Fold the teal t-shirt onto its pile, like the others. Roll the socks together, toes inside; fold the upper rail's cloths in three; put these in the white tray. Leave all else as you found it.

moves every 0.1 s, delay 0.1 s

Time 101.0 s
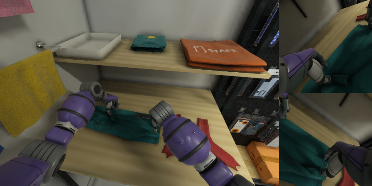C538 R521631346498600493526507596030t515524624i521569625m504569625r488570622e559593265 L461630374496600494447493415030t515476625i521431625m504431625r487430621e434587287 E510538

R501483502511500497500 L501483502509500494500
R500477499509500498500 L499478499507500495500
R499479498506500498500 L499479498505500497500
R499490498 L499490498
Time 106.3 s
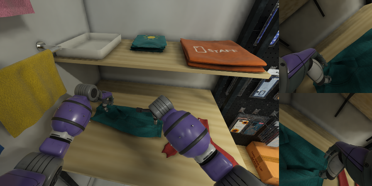C538 R522624356501600504523496597047t515516624i521578625m504577625r488576622e560590269 L453625377499600504475504403035t515478624i521428625m504428625r487428622e432593281 E510538

R502508503497500501500 L481509503498491503500
R502513503 L488512502
R501516501 L494513502
R500516500 L495514501
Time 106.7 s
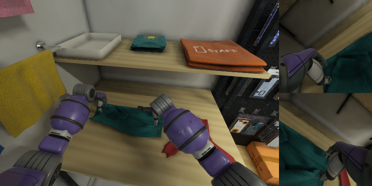C538 R522628357500600500523500597051t515514624i521579625m504580625r488580621e559589271 L445629378495600501488500401036t515479624i521428625m504428625r487427622e432592282 E510538

R500513500 L497512500
R500511500 L498510500
R499509500 L499508500
R499508500 L500508500
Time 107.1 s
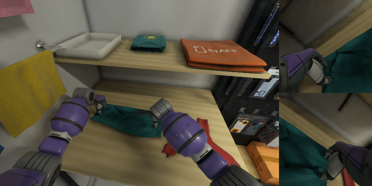C538 R523634358500600500523500597051t515514624i521579625m504580625r488580621e558590270 L443634379495600501488500401036t515479624i521428625m504428625r487427622e432592281 E510538

R500507500 L500507500
R500507500 L500506500
R500504500 L500504500
hold
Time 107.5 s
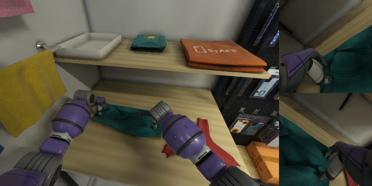C538 R522636358500600500523500597051t515514624i521579625m504580625r488580621e557590269 L443636379495600501488500401036t515479624i521428625m504428625r487427622e432592281 E510538

hold
R501502498t500498501i500503501m500503500r500502500 L500502499t500503500i500496501m500497500r500497500
R501502497t500491501i501510501m500510500r500508500 L499502497t500510500i500490501m500490500r500491500
R501502496t500483500i501517500m500517500r500513500 L498502496t501518500i500482500m500483500r500487500
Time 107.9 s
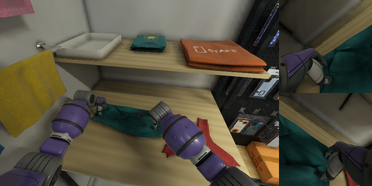C538 R522636357500600500523500597053t515513625i521581626m504581625r488582621e557591269 L443636378495600501488500401038t515479624i521427625m504426625r487426622e432593281 E510538

R501502496t500480498i501520498m500519499r500513500 L498502497t501525499i500476499m500477499r500485500
R501502497t500482498i500516498m500516499 L498502497t501528497i501471496m501474497r500484500
R501502497t500488498i500510498 L498501497t501527495i500475496m501474496r500487500
R501501496i500504499 L498501497t500519495i500482495m501481496r500490500
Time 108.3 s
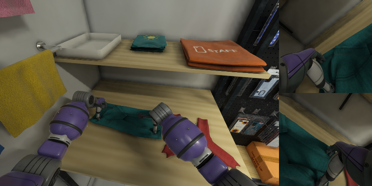C538 R523637356500600500523500597094t515492624i522603624m504601625r488596621e558591268 L442637377495600501488500401095t516508623i521398624m504398624r487406622e431593279 E510538

R501501496t500509502i499494502m500498501r500497500 L498500497i500495499m500493499r500494500
R501501496t500524503i499484503m500491501 L499500497t499494503i500508504m499508503
R501501496t501536501i499478503m500487501 L499500497t499488505i500512505m499512504
R501501497t501534499i500480502m500488501 L498500497t500484505i500507503m500508503r500501500
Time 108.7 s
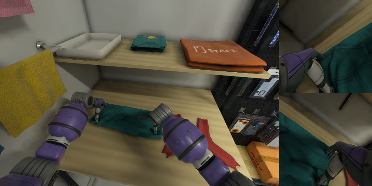C538 R523636354500600500523500597078t515503626i521594626m504598625r488594621e559592267 L442637376495600501488500401096t515517621i521392623m504391623r487398622e430594278 E510538

R501502498t501521498i500488500m500492500r500497500 L498500497t500482504i500506502m500505501r500502500
Rt501514496i500484497m500485499r500492500 L498501497t501476503i500510503m500506501
R501503499t500503498i500489497r500487500 L498501497t501474502i499513503m500508501
R501502499i500490498m500487499r500484500 L498501496t501482500i500508502m500505501
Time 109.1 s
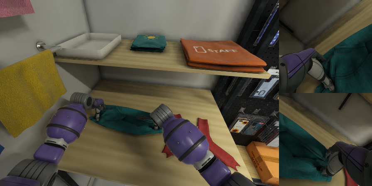C538 R523636354500600500523500597031t516532623i521575626m504581625r488588621e559593266 L441636374495600501488500401080t515495627i521402627m504399626r487400622e430595277 E510538

Rt499496501i500497500r500484500 L498502497t500493499i500503500r500501500
Rt499495501m500496500 L498503497t500503499r500504500
Rr500493500 L498503496t500507499i500499499m500500499r500505500
Rm500499501r500496500 L498502496t500508499i500496498
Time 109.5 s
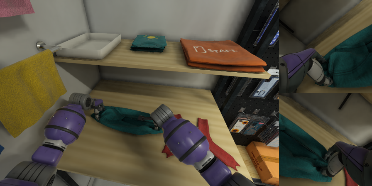C538 R523636353500600500523500597028t516528623i521570625m504572624r488570621e559593266 L441636373495600501488501401064t516485626i521409628m504403626r487403622e429595276 E510538

Rt500497501 L499502496t500507499i500496498r500503500
Rr500498500 Lt500505499i500496498m500501500r500503500
Lt500504499i500496498
Lt500503500i500496498
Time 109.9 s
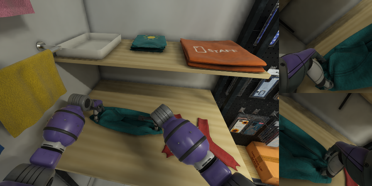C538 R523636353500600500523500597030t515526624i521570625m504572625r488567622e559593266 L440636372495600501488501401073t515493625i521407628m504403625r487407622e428596274 E510538

Rr500499500 Lt500503500i500497498
Li500497498
Li500497498
R500501500 Lt500501500i500496498
R500498500 L500499500i500496498
R500495500 L500495500t500501500i500496498
R500490500 L500490500i500497498
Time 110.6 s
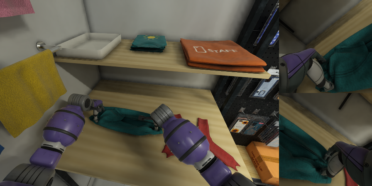C538 R523636353500600500523500597030t516526624i521570625m504572625r488566622e560593266 L440636372495600501488500401076t515496625i521406628m504404625r487408622e428596274 E510538

R500485500 L500486500i500496498m500499500
R500483500 L500484499t500508500i501495498m500498500r500493500
R500483499e506495504 L500483498t500511500i501492498m500495500r500490500
R501483494501499500500t500493500i500505500m500504500r500510500 L501482494501500500500
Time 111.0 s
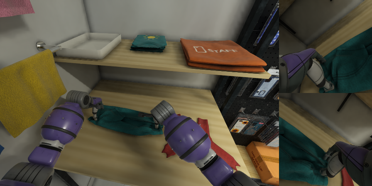C538 R523631353500600500523500597030t515525624i521570625m504572625r488566622e560592267 L440631372495600501488500401079t515499625i520407628m504403625r487406622e427595275 E510538

R502481488502498499500t500487500i500511500m500509500r500514500 L502481489503499501500e499505491
R504480482504497499500t500483500i500516500m500514500r500519500 L504480482504498501500
R504481478505497499500t500482500i500517500m500517500r500518500 L504481478505498501500
R504485480504497499500t500484500i500515500m500515500r500516500 L504485480504498501500
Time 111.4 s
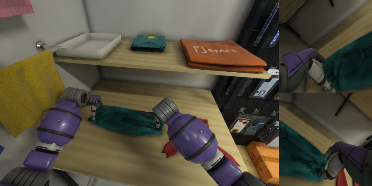C538 R524623349501600504520496598052t515514624i521580625m504580625r488580622e565592265 L441623367494600505490504401092t515508624i521402627m504399625r487398622e426597272 E510538

R502489486503498499500m500510500 L502489486503498501500i500497499
R501494493 L501495493
L500499498
R500501500
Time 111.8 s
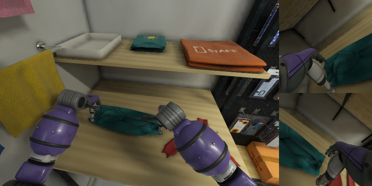C538 R525618343502600509517491598082t515498624i521595625m504595625r488596622e569594261 L442618361492599510492509401092t515508624i521402627m504399625r487398622e425600266 E510538

hold
Rt500503500i500496500m500498500r500498500 Lt500498500m500503500r500502500
R499501500t500509500i500491500m500492500r500492500 L500501500t500492500i500502499m500508500r500508500
R499502501t500512500i500487500m500488500r500489500 L501502500t500488500i500506499m500512500r500511500
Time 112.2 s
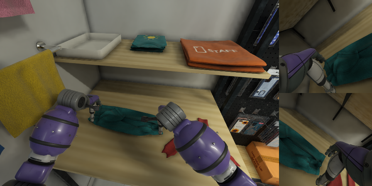C538 R525618343502600509517491598079t515499624i521593625m504595625r488595622e569594261 L442618361492599509492509401090t515506625i521402627m504401625r487399622e425600266 E510538

R498503501499500501500t500512500i500487500m500488500r500489500 L501504501499501500500t500489500m500512500r500511500
R498504502t500511500i500487500m500488500r500488500 L501505501t500489500i500503498m500512500r500511500
R497505502499501500500t500511500i500488500m500488500r500488500 L501504501t500489500i500505499m500512500r500511500
R497505502499501500500t499510500i500488500m500488500r500488500 L501505501499500500500t500490500i500510500m500512500r500512500
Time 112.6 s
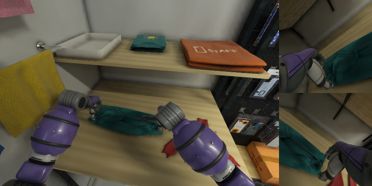C538 R524620343501600508518492598049t516514624i521576625m504579626r488580622e569594261 L442620362492599508491508401064t515492625i521409626m504416625r487414622e425599266 E510538

R497504501t500509500i500488500m500487500r500488500 L501505501t500490500i500511500m500512500r500512500
R498504501499501500500t500510500i500490500m500487500r500488500 L502504501499500499500t500491500i500511500m500512500r500512500
R498505501t500510500i500495500m500494500r500494500 L502504501499501499500t500491500i500511500m500512500r500513500
R497505502499500500500t500502500i500499500r500495500 L501504501499501500500t500490500i500512500m500506500r500512500
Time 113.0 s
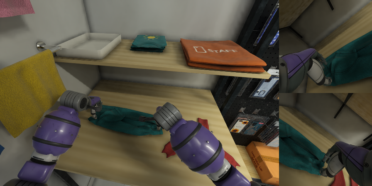C538 R523621344501600506519494598022t515526625i521562625m504563626r488564622e567594262 L443621362493600507491506401037t515480625i521423626m504432626r487429622e426600267 E510538

R497505502499500500500t500507498i500494499m500496499 L501505501t500489500i500513500m500506500r500506500
R497504502t500502500i500499500m500498500 L501504502499500500500t500497499i500503499m500502499r500504500
R497504502499501501500t500504499i500498499m500498499 L502504502t501488496i500508497m500506498
R497505502t501514496i500494498m500496498 L502504501499501499500t500497500i500505500m500501500
